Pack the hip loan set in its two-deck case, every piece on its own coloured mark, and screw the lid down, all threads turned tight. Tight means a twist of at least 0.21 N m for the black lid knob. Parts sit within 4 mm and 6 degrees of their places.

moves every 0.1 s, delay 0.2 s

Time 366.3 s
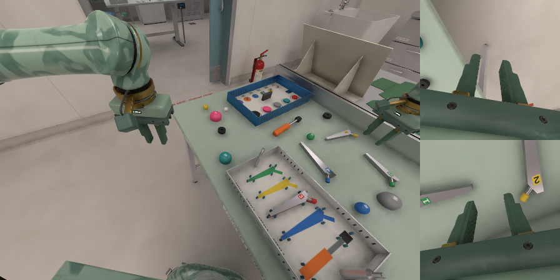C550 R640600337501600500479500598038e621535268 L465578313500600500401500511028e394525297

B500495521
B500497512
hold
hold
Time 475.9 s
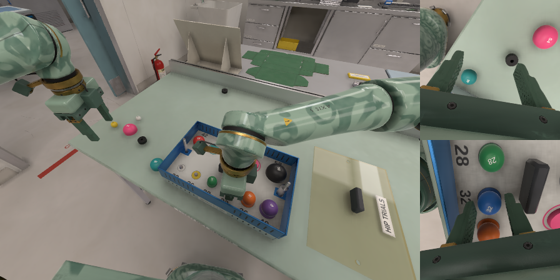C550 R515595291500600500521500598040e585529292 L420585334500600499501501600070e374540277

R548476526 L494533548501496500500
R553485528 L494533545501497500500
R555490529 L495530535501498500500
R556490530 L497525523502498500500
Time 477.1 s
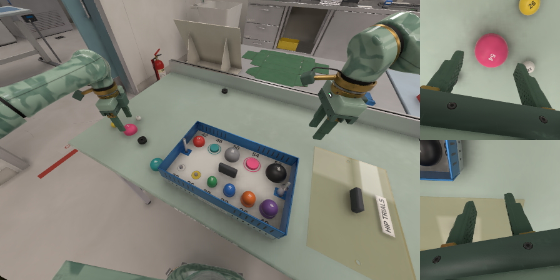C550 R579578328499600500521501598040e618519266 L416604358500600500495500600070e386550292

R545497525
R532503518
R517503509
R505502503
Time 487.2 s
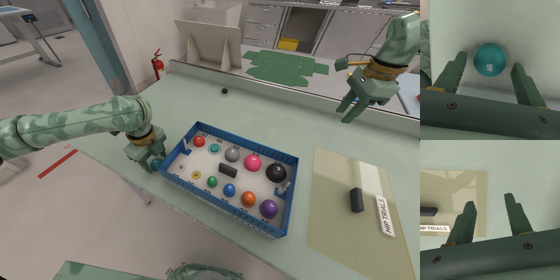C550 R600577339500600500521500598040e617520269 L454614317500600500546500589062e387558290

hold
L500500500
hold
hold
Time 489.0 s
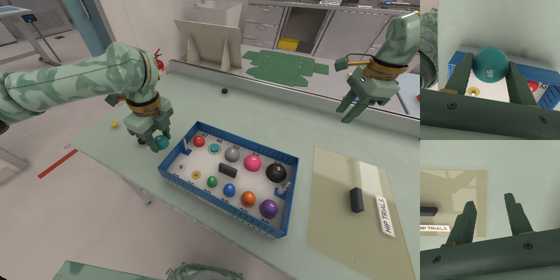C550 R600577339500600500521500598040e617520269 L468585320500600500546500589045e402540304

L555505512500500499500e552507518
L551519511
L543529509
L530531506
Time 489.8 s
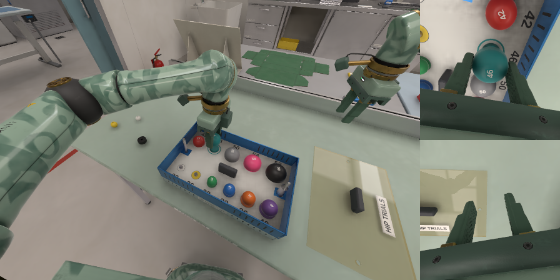C550 R600577339500600500521500598040e617519268 L503596328499600500546501589045e433548313

hold
hold
L500506499
L500512498
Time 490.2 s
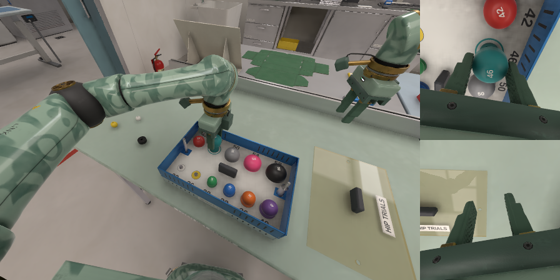C550 R600577339500600500521500598040e617520268 L503597328500600500546500589045e433548313

L500514498
L500513499501500501500
L500511500
L500509500
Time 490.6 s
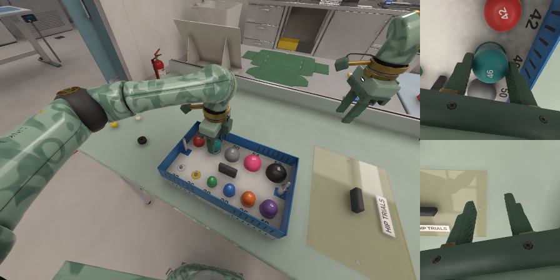C550 R600577339500600500521500598040e617520268 L503602328499600500546500589045e433552312

L500507500
L500504499
L500502499
hold
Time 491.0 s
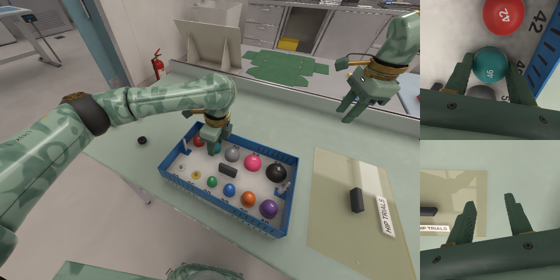C550 R600577339500600500521500598040e617520269 L503605328499600501546500589045e433554312

hold
L500499500
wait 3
L500500499500500500510
L500500499500500500509
hold
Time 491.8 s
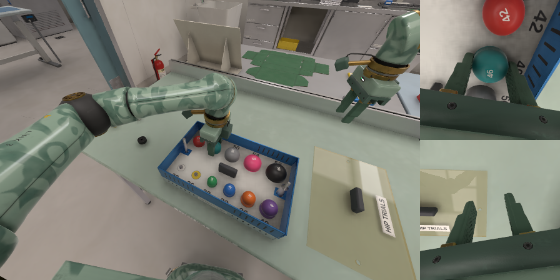C550 R600577339500600500521500598040e617520268 L503605328499600500546500589055e433554312

hold
L499493500
L496478501
L489463503
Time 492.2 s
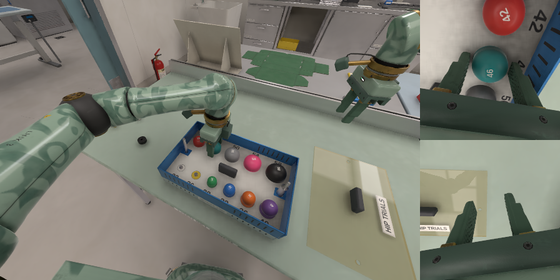C550 R600577339500600500521500598040e617519268 L503603328499600500546500589054e433553312

L476454507
L461456513
L449471517
L442488519
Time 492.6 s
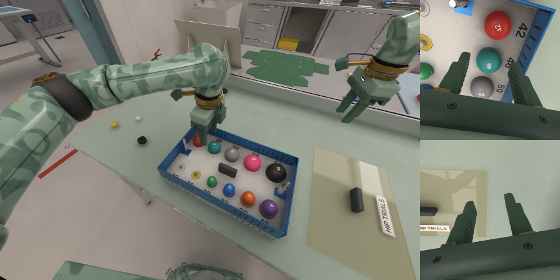C550 R600577339500600500521500598040e617520269 L493587331499600501546500589054e424541312

L439500521e455509484
L439507521
L439512521500500500500
L440514521
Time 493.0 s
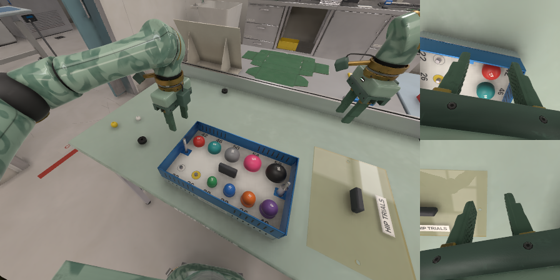C550 R600577339500600500521500598040e617520269 L468586340499600500546500589054e406543306

L439515521500499500500
L440514520
L441514520
L440514520
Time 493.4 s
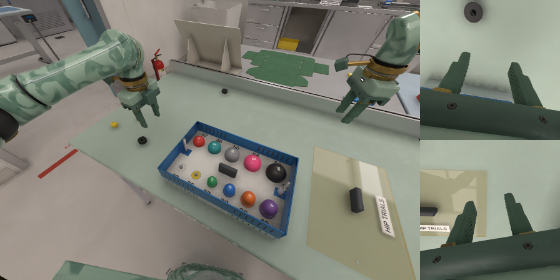C550 R600577339500600500521500598040e617520269 L442592349500600500545500589054e392548297

L440514521
L440514521
L441514521
L445515519
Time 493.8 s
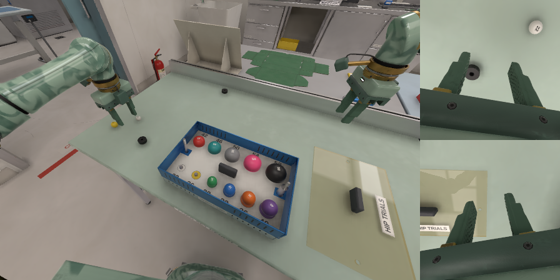C550 R600577339500600500521500598040e617520269 L412599359500600499545501589054e387551292

L458516515
L473514510
L489507504
L498501501
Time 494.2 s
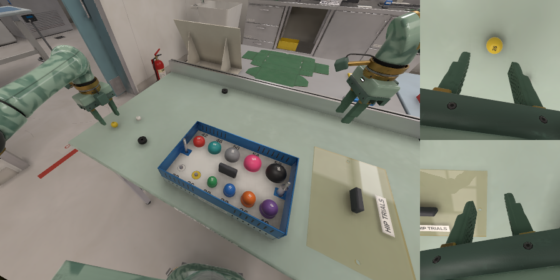C550 R600577339500600500521500598040e617520269 L396606364500600499545501589054e388554292

hold
hold
hold
L502503501500500500488
L503507503
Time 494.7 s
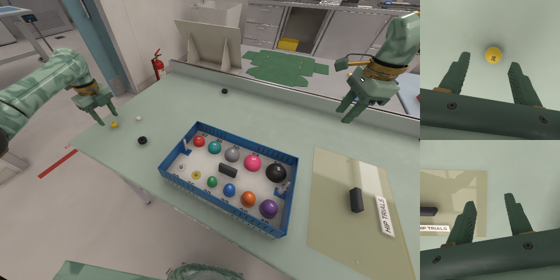C550 R600577339500600500521500598040e617520269 L396606364500600500545500589054e388554292

L503512503
L502516502
L501516500
L500514500
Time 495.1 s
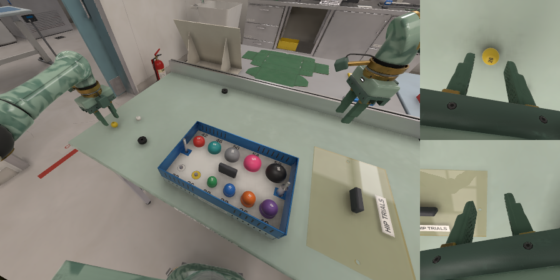C550 R600578339500600500521500598040e617520269 L397611365500600499545500589042e390556293

L500510500
L500505500
hold
L500500499
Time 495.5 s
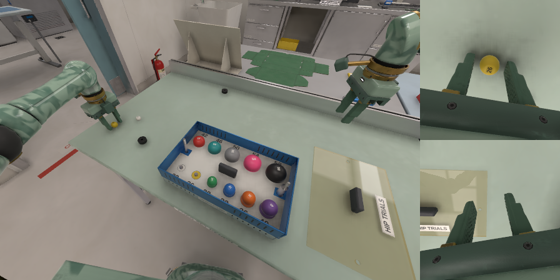C550 R600577339500600500521500598040e617520269 L397615366500600500545500589042e391558294

hold
hold
L500499500500500500460
L500499499500500500460
L501499499501500500475
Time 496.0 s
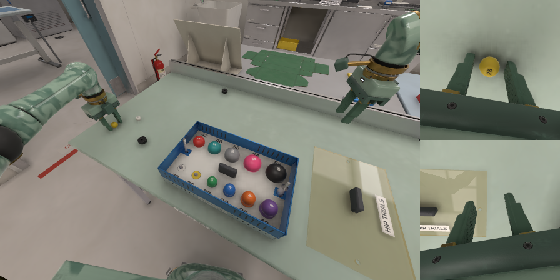C550 R600577339500600500521500598040e617520269 L397616366500600500545500589024e391558294

hold
L501498499500500500500
L509490493
L520481486
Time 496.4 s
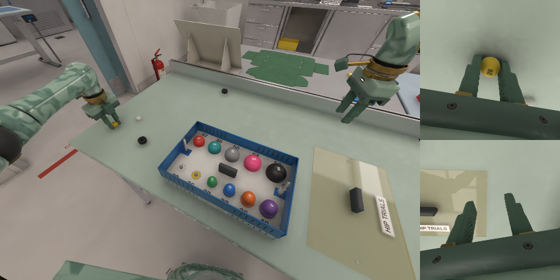C550 R600577339500600500521500598040e617520269 L397616365500600500545500589024e391558293

L532478477
L543480470
L547482467
L548483467
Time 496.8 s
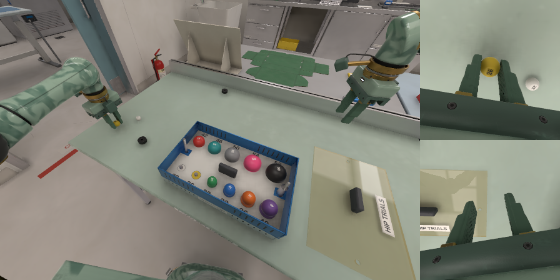C550 R600577339500600500521500598040e617520269 L410607357499600501545499589024e385556289

L548483467
L548483467
L548482466
L548482466
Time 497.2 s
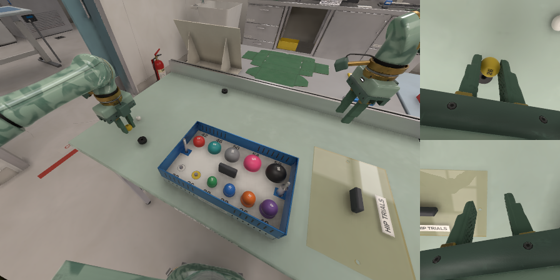C550 R600577339500600500521500598040e617520269 L428601345499600501545499589024e384553288

L549483467
L549483467
L549483467
L548485467
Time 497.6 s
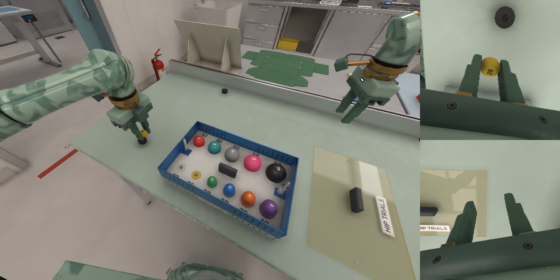C550 R600577339500600500521500598040e617520269 L449594331499600501545499589024e389548294

L549490466499500499500
L550496465
L549505466
L547513468
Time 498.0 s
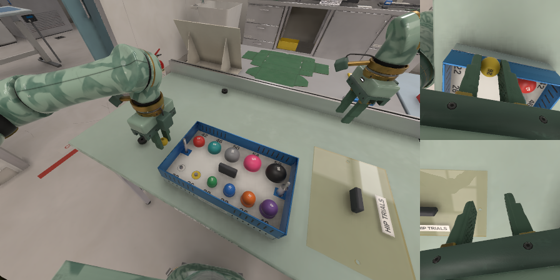C550 R600577339500600500521500598040e617520269 L470589317500600501545500589024e402544304

L537518475
L525518483
L512511491
L504504497
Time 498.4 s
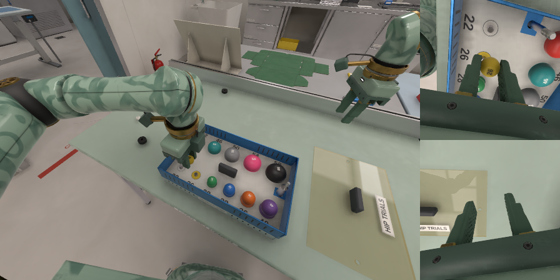C550 R600578339500600500521500598040e616520269 L488595305500600500545500589024e417546310

hold
hold
L498505498500500501500
L497511497e499511499
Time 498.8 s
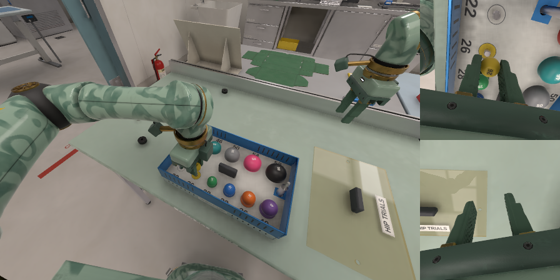C550 R600577339500600500521500598040e617520269 L490597304500600500545500589024e418547310

L497513497499500501500e499514498
L499512499
L500510500
L500510499
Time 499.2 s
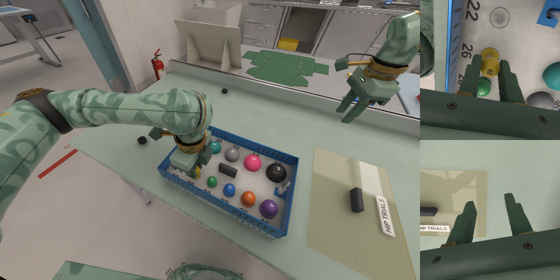C550 R600577339500600500521500598040e617520268 L489602303499600499545501589024e417552309

L500507499
L500504500
hold
hold
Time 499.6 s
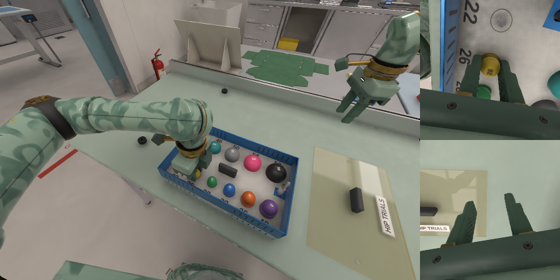C550 R600577339500600500521500598040e617520269 L489605303499600499545501589024e417554309

hold
L500501499500500500514
hold
L500500500
hold
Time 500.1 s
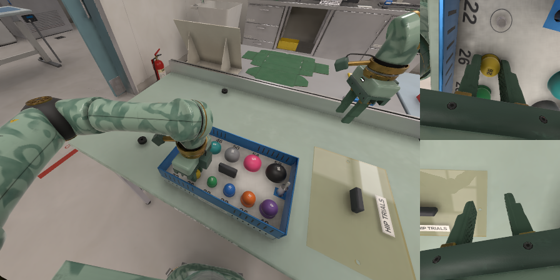C550 R600577339500600500521500598040e617520269 L489605303499600499545501589038e417554309

L498491501
L496474503500499500500
L490459510501495500500
L479452521500491500500
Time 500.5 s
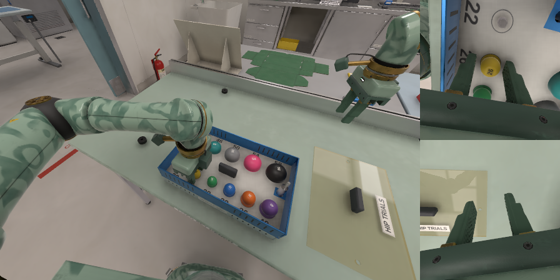C550 R600577339500600500521500598040e617520268 L488600304499600499544501590038e417550309

L468460532500487500500
L461476540500483500500e467487486
L457492544500481500500
L455505546500481500500
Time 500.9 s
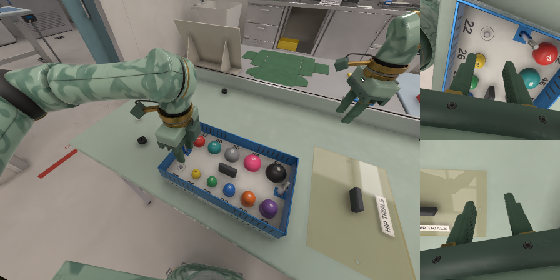C550 R600577339500600500521500598040e617520269 L478585314499600500530500595038e405538306

L455513546500481500500
L455517546501481500500
L455517546501481501500
L455517546501481501500
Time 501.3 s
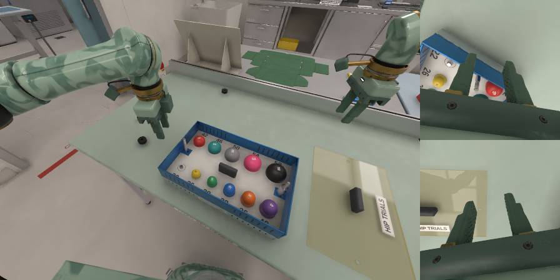C550 R600577339500600500521500598040e617520269 L456589336501600499498501600038e395542299

L456517547501481500500
L455517547501481500500
L455517546501481501500
L456517546501481501500
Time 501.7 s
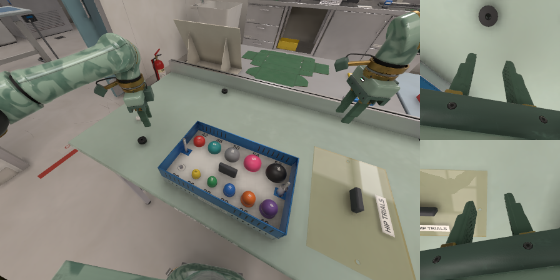C550 R600577339500600500521500598040e617520269 L439595354501600499474502596038e394546299

L462518540502483501500
L471519531502487501500
L482515519501492501500
L493508508
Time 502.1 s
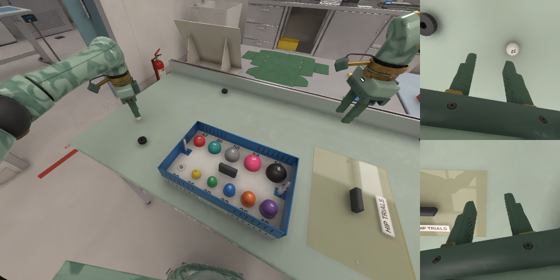C550 R600577339500600500521500598040e617520268 L420603373501600499448501585038e402548303

hold
hold
hold
hold
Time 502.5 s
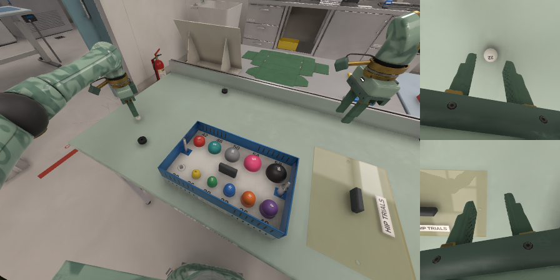C550 R600577339500600500521500598040e617520269 L418605375500600500445501584038e405549304

L501511501
L502521503501500500500
L502522502
L500516501
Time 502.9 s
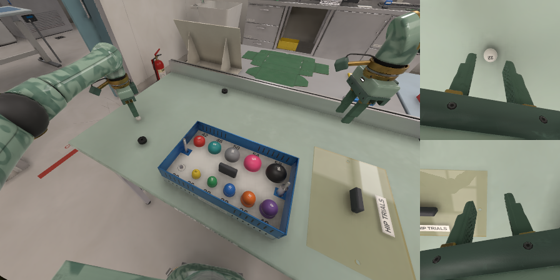C550 R600577339500600500521500598040e617520269 L419610376500600500445500584038e406551305

L500510500
L500506499
hold
hold
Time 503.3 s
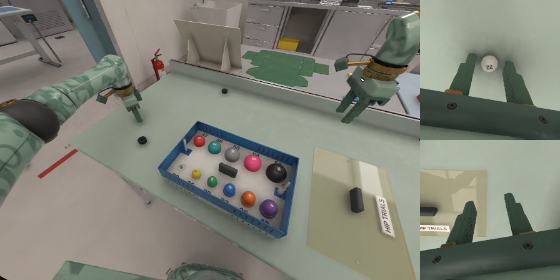C550 R600577339500600500521500598040e617520269 L419616376500600500445500584038e407554305

hold
L500499500500500500462
hold
hold
L500499499
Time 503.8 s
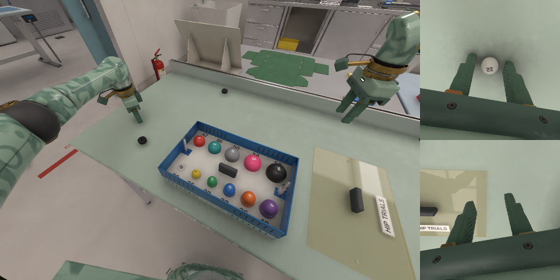C550 R600577339500600500521500598040e617520269 L419616376500600500445500584020e407554305

L504493494500499500500
L512483486500497500500
L522476475500494500500
L531476462500492500500
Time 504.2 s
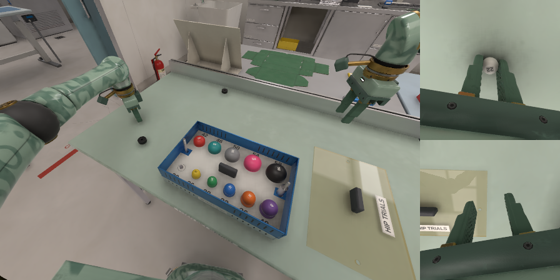C550 R600577339500600500521500598040e617520268 L420614375500600500444500583020e404553303

L538478455499491500500
L540479453498490499500
L540478453498489499500
L539479453498490499500
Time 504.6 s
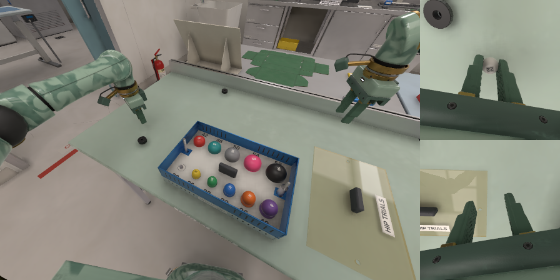C550 R600577339500600500521500598040e617520269 L437603357499600502433498574020e394549298

L540479453499490499500
L541478453499490500500
L541480453498489500500
L541483453498489499500
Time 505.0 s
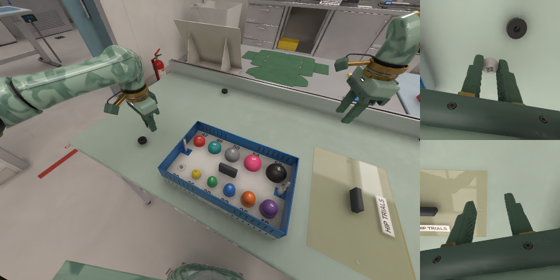C550 R600577339500600500521500598040e617520269 L454594337499600501423499563020e393542298

L541490452499490499500
L541499452499490499500
L534510460499491500500
L522521474499494500500
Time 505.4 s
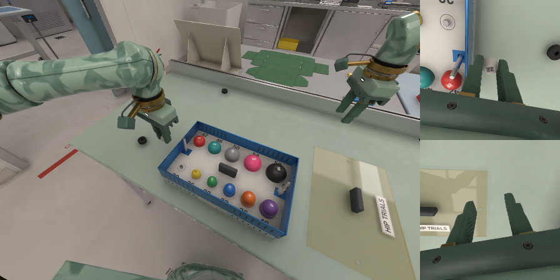C550 R600577339500600500521500598040e617520269 L469589320500600501415499552020e400536303

L512522486499497499500
hold
L501502499
hold
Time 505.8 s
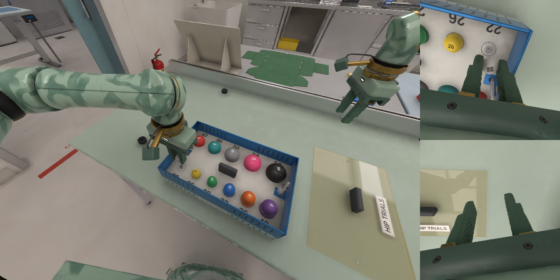C550 R600577339500600500521500598040e617520268 L477597310500600500411500545020e405539305

hold
L499506499
L499512497501500501500
L499513498
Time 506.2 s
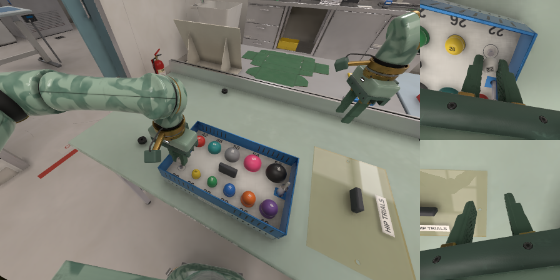C550 R600577339500600500521500598040e617520269 L477598310500600500411500545020e405540305

L500512499
L500511500
L500509500
L500506499
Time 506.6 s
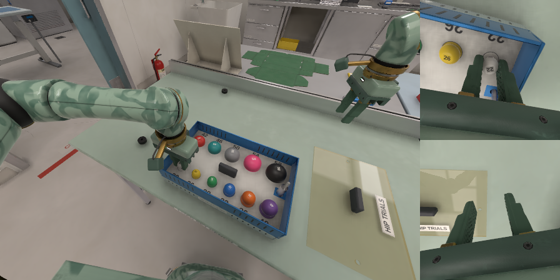C550 R600577339500600500521500598040e617520269 L477604310499600500411499546020e405543306

L500504499
hold
hold
hold
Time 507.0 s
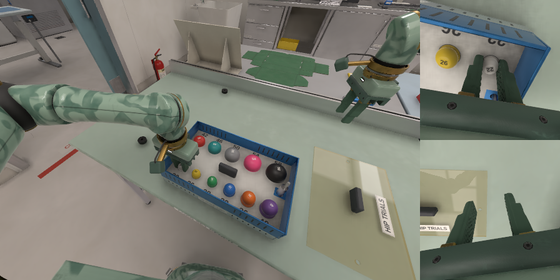C550 R600577339500600500521500598040e617520269 L477605310499600501411499546020e405544306

L500500500
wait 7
R501497487500492500496 L500500499500500500510
R501495473500482500500 L500498499
R502501460500472500500 L500488499
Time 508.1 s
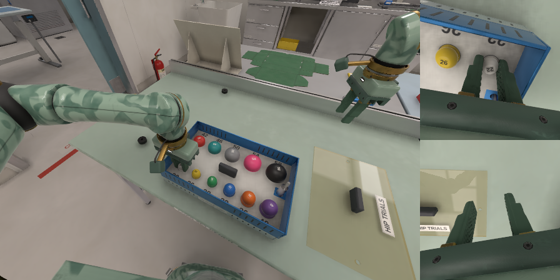C550 R600577339500600500519500598040e618519267 L477605310499600500411499545025e406544305

R503510452500466501500 L499478499
R503516449499464501500 L499473499
R503519449499464500500 L498472499
R502524450499464500500 L488472500
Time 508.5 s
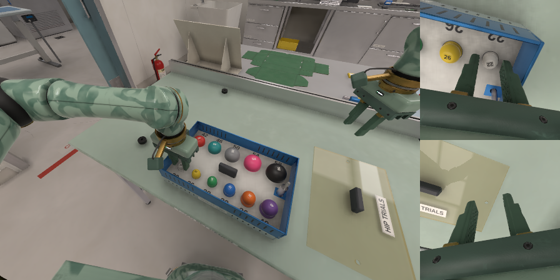C550 R601580319500600501470499595036e629521251 L477598310499600501411499545030e405539306

R502529451499465500500 L474473501
R502531452499466500500 L457475501
R502530454499468500500 L444477501
R502528464499475500500 L438478502
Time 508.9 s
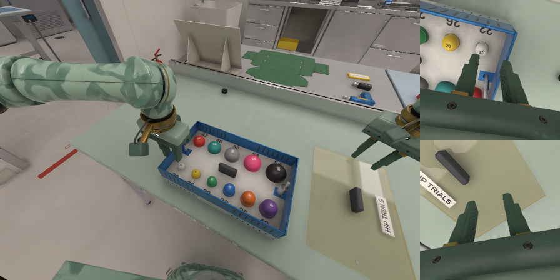C550 R603592298500600501426500567036e636530233 L466586310500600501411499545030e395531299

R501524475499483500500 L437480502
R500514487499491500500 L436486502
R500504496 L435492502
L434495502
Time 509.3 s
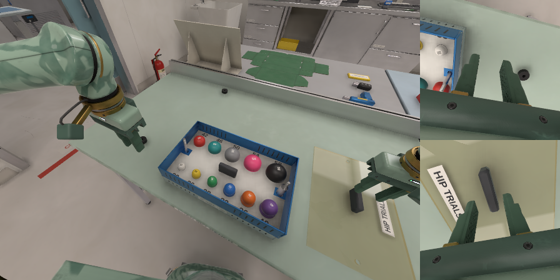C550 R604602286500600500411500545036e638536223 L443578311500600501411500545030e375531279

L436498502
L447503502
R500500500 L461507501
L479506501
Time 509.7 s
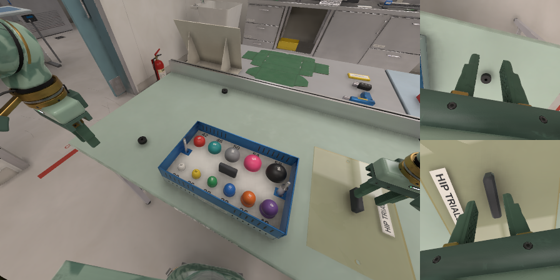C550 R604602286500600500410500544036e638536223 L416576311500600500411500545030e365536259

L493502500500499500500
hold
hold
R500503501 L500500500
